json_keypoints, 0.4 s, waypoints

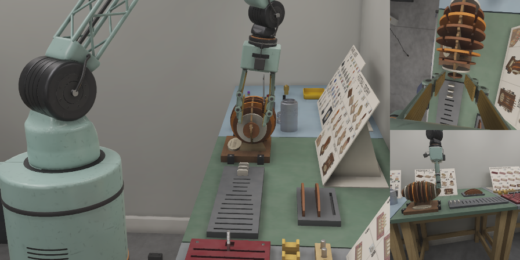R 597 -437 148, 0 13 -99, -1 -99 -13, 66. Base. Camera -1321 -517 700, 95 13 -29, 13 -99 -3
{"arm": {"points": [596.7, -452.6, 267.5, 597.1, -394.6, 154.0, 596.1, -479.9, 143.0]}, "base": [0.0, 0.0, 0.000]}

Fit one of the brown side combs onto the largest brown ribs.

{"arm": {"points": [563.5, -475.1, 331.8, 563.2, -417.7, 218.0, 562.2, -503.0, 207.4]}, "base": [-0.1, 0.0, 0.000]}
